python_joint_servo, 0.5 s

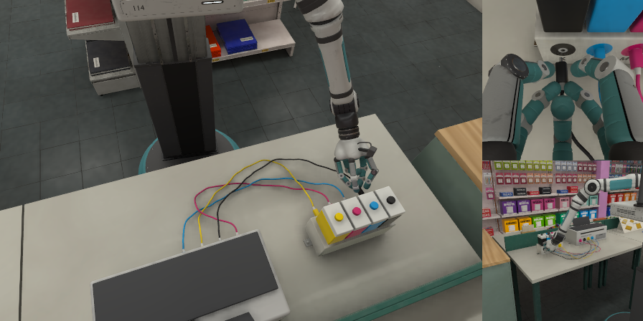R joints -57 86 67 77 -35 107, 563 509 64, 74 10 -67, -46 -65 -60, 23, tips 0 -28 147, 27 -9 147, 6 6 146, 12 -17 93, -8 -4 145. Torso joints 940. Camera 920 45 897, -51 13 -85, 19 98 4
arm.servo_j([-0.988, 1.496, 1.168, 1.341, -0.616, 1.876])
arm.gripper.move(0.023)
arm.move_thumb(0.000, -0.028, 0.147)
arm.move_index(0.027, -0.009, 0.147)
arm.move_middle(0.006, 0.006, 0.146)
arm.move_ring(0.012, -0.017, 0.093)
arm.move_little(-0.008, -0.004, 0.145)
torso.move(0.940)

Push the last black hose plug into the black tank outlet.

arm.servo_j([-0.980, 1.513, 1.128, 1.398, -0.612, 1.829])
arm.gripper.move(0.008)
arm.move_middle(-0.001, 0.000, 0.140)
arm.move_ring(0.013, -0.017, 0.093)
arm.move_little(0.000, 0.001, 0.140)
